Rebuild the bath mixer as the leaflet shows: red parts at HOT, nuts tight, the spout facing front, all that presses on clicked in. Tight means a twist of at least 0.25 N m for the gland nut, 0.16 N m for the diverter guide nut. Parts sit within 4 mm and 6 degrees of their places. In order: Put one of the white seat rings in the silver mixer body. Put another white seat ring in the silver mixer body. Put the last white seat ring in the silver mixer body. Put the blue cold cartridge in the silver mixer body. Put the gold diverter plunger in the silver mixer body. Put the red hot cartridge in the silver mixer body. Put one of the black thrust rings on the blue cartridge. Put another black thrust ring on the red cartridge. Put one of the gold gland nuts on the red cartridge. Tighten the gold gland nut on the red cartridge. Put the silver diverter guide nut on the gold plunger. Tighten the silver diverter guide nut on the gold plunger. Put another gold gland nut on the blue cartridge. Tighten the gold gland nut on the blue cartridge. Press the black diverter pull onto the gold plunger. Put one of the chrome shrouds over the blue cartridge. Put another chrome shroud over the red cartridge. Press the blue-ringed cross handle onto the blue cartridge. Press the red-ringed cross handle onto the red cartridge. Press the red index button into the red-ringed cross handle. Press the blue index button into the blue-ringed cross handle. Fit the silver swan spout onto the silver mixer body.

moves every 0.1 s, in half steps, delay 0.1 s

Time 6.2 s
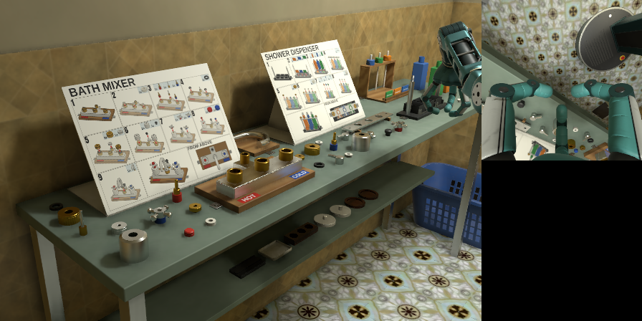C522 R651597587500600500443500418032t500475636i521512636m479512637e644562511

hold
B500500501
B502500507
B506500519
B511500534
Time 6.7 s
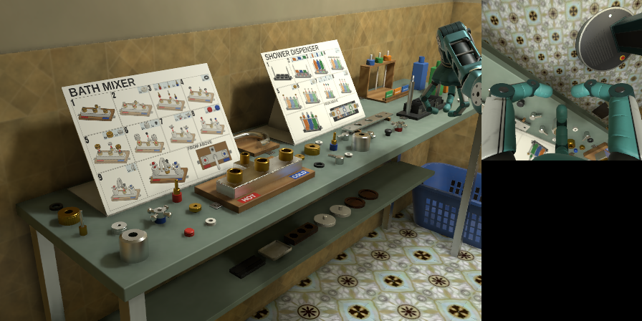C522 R649597588500600500444500417032t500475636i521512636m479512637e643562511

R496500503 B515501547
B519501558
B522501566
R496500501 B524502572
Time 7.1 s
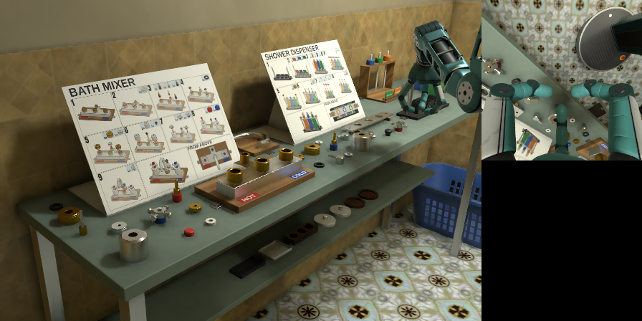C522 R628597592500600500458500409032t500475636i521512636m479512637e635562516

B525502578
B526502578
B525502576
B524502572
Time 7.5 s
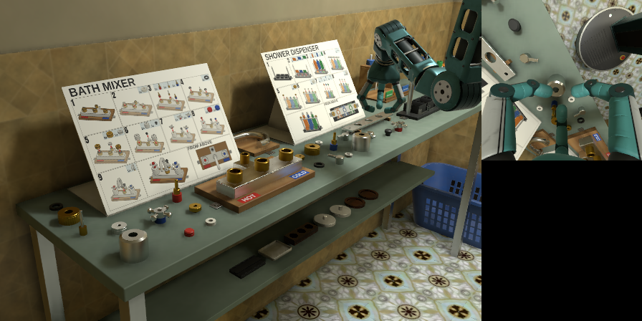C522 R597597592500600500480500402032t500475636i521512636m479512637e622562520

B521501565
B519501556
B515501546
R504500499 B511501534
